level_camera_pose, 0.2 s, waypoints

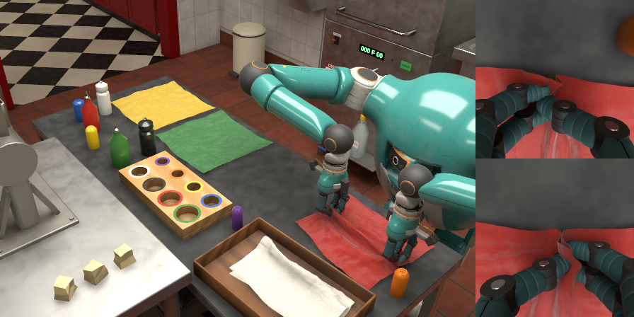R 244 887 1014, 1 100 0, 78 -1 63, 0, tips 0 6 141, 12 17 144, -12 16 145. L 374 885 848, -1 100 0, -78 -1 -62, 0, tips 0 -7 139, 12 -12 145, -12 -7 145. Base. Camera 902, 0 57 82, 100 0 0
R561722504501600500578499563000t500500500i500500500m500500500 L594721462499600500422499438000t500500500i500500500m500500500 B500500500

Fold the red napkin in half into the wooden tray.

R561719504500600501578499563000t500519487i500485494m500478491 L594719462499600500422499438000t500484489i500517493m500518491
